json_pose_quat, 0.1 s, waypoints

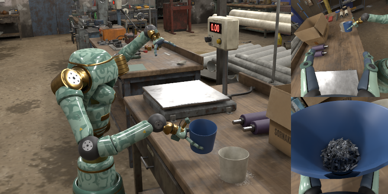R 525 -24 95, 74 51 -44, 43 -86 -26, 82, tips 0 -46 97, 0 48 96. L 213 327 348, 73 -54 -42, -68 -65 -34, 83, tips 0 50 96, 0 -49 97. Camera 966 -1126 632, -49 82 -30, 86 50 -5
{"right": {"position": [0.525, -0.024, 0.095], "rotation": [0.231, -0.838, -0.128, -0.477], "gripper": 0.082, "thumb": [0.000, -0.046, 0.097], "index": [0.000, 0.048, 0.096]}, "left": {"position": [0.213, 0.327, 0.348], "rotation": [0.066, 0.734, -0.411, 0.536], "gripper": 0.083, "thumb": [0.000, 0.050, 0.096], "index": [0.000, -0.049, 0.097]}}

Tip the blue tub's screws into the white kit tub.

{"right": {"position": [0.550, -0.003, 0.105], "rotation": [0.282, -0.836, -0.075, -0.465], "gripper": 0.068, "thumb": [0.000, -0.013, 0.098], "index": [0.000, -0.003, 0.093]}, "left": {"rotation": [0.066, 0.734, -0.412, 0.536]}}
